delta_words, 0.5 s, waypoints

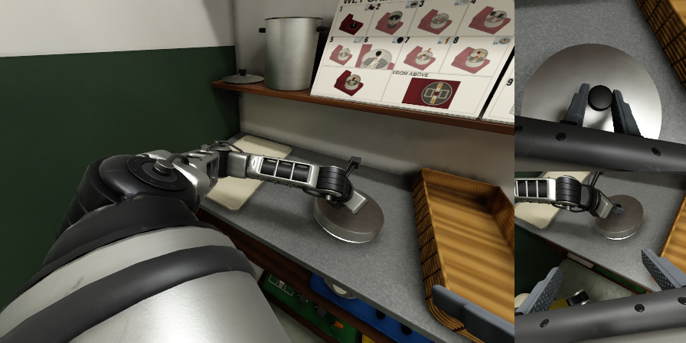R 251 208 61, -9 65 76, 99 1 11, 110. L 293 406 367, 61 71 35, 50 0 -87, 31. Base. Camera 480, 0 61 79, 100 0 0

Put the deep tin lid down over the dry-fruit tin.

R right 0 L down 1 open 54 B500500500
